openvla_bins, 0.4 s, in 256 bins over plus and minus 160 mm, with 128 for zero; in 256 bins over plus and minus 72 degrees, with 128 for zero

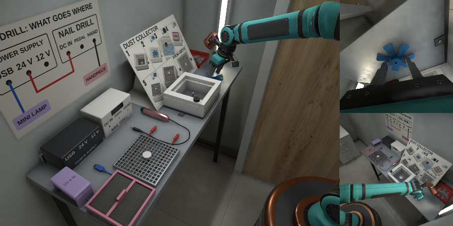R 221 -198 1190, -21 60 77, -73 43 -53, 50. Camera 621, -1 -78 -63

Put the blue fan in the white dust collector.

128 129 129 128 128 128 117
